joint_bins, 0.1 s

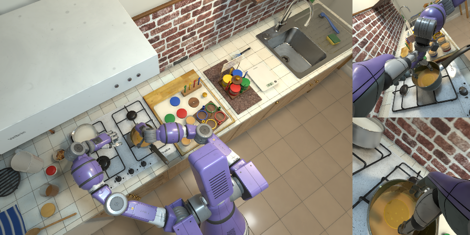R joints 111 -5 -78 66 49 -83 62, 594 150 131, -1 0 -100, 99 13 -1, 72, tips 15 7 126, 23 94 126, 6 93 126, -10 40 65. L joints 149 47 -119 46 -30 92 109, 558 333 301, 0 -10 -100, -31 95 -9, 0, tips 65 -95 80, 23 -80 105, 5 -84 111, -13 -79 106. Torso joints 439. Base. Camera 114 193 1411, 34 -20 -92, -51 -86 1

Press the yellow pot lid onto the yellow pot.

128 128 120 128 130 134 132 227 128 128 128 128 128 128 128 128 128 128 128 128 127 128 128 128 128 128 128 0 128 128 128 128 128 128 128 128 128 128 128 128 129 128 128 128
